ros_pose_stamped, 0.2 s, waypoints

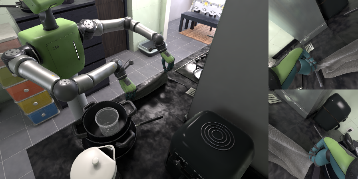R 490 113 955, 0 0 -100, 98 -18 0, 0, tips 16 35 124, 22 49 125, 7 49 126, -13 47 122, -28 49 110. L 552 449 977, 1 0 -100, -99 17 -1, 0, tips 14 -37 125, 19 -53 126, 3 -51 126, -13 -47 122, -27 -49 109. Camera 917 -414 1659, -44 58 -69, 81 59 -3
right_pose: {position: {x: 0.4901, y: 0.1129, z: 0.9550}, orientation: {x: 0.769, y: 0.639, z: -0.002, w: 0.001}}
right_gripper: {position: 0.0000}
right_thumb: {thumb_x: 0.0156, thumb_y: 0.0351, thumb_z: 0.1238}
right_index: {index_x: 0.0222, index_y: 0.0491, index_z: 0.1253}
right_middle: {middle_x: 0.0071, middle_y: 0.0488, middle_z: 0.1260}
right_ring: {ring_x: -0.0128, ring_y: 0.0465, ring_z: 0.1220}
right_little: {little_x: -0.0279, little_y: 0.0486, little_z: 0.1096}
left_pose: {position: {x: 0.5524, y: 0.4491, z: 0.9767}, orientation: {x: -0.645, y: 0.764, z: -0.003, w: 0.002}}
left_gripper: {position: 0.0000}
left_thumb: {thumb_x: 0.0143, thumb_y: -0.0373, thumb_z: 0.1249}
left_index: {index_x: 0.0195, index_y: -0.0535, index_z: 0.1264}
left_middle: {middle_x: 0.0034, middle_y: -0.0508, middle_z: 0.1261}
left_ring: {ring_x: -0.0125, ring_y: -0.0469, ring_z: 0.1217}
left_little: {little_x: -0.0272, little_y: -0.0489, little_z: 0.1094}

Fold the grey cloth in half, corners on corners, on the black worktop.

right_pose: {position: {x: 0.5045, y: 0.1074, z: 0.9385}, orientation: {x: 0.771, y: 0.637, z: -0.002, w: 0.001}}
right_gripper: {position: 0.0001}
right_thumb: {thumb_x: 0.0184, thumb_y: 0.0648, thumb_z: 0.1106}
right_index: {index_x: 0.0191, index_y: 0.0314, index_z: 0.1164}
right_middle: {middle_x: 0.0051, middle_y: 0.0386, middle_z: 0.1204}
right_ring: {ring_x: -0.0128, ring_y: 0.0473, ring_z: 0.1219}
right_little: {little_x: -0.0278, little_y: 0.0485, little_z: 0.1096}
left_pose: {position: {x: 0.5699, y: 0.4435, z: 0.9560}, orientation: {x: -0.641, y: 0.767, z: -0.003, w: 0.003}}
left_thumb: {thumb_x: 0.0195, thumb_y: -0.0715, thumb_z: 0.1084}
left_index: {index_x: 0.0195, index_y: -0.0331, index_z: 0.1174}
left_middle: {middle_x: 0.0045, middle_y: -0.0402, middle_z: 0.1209}
left_ring: {ring_x: -0.0125, ring_y: -0.0471, ring_z: 0.1217}
left_little: {little_x: -0.0271, little_y: -0.0488, little_z: 0.1094}
